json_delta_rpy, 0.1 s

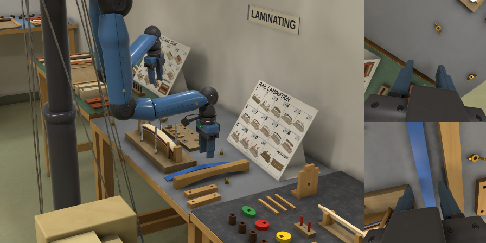R 413 -181 83, 0 0 -100, 21 -98 0, 46. L 337 432 197, 8 6 -100, -78 -62 -10, 44. Base. Camera -126 -1985 935, 22 91 -36, 97 -24 1

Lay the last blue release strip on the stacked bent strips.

{"right": {"position": {"x": -2.9, "y": -0.2, "z": -13.1}}}
